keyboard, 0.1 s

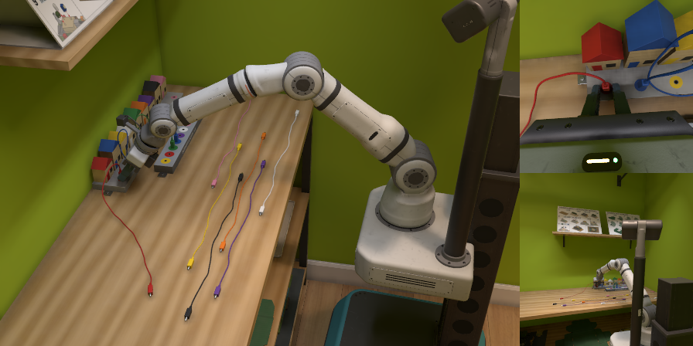R -383 1041 1496, -57 82 12, 20 0 98, 20. Base. Camera 1080, -1 57 82, 100 1 0

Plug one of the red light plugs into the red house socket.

> d3 r4 s1
